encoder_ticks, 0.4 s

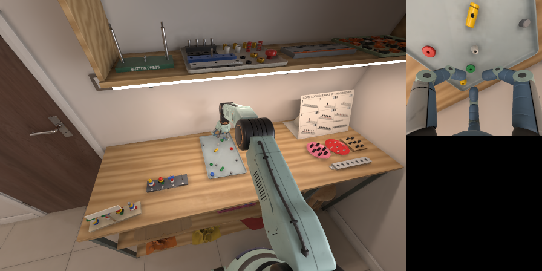R joints 3 70 44 0 52 -29, 727 -38 57, 17 -1 -99, 88 44 15, 32, tips 0 -24 133, 21 12 132, -21 11 132. Torso joints 320. Base. Camera 48 197 774, 70 -11 -71, -16 -99 0
2081,2842,2552,2050,2640,1715,32,0,-24,133,21,12,132,-21,11,132,320,0,0,2048

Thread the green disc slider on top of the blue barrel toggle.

2092,2871,2495,2058,2664,1693,32,0,-24,133,21,12,132,-21,12,132,320,0,0,2048
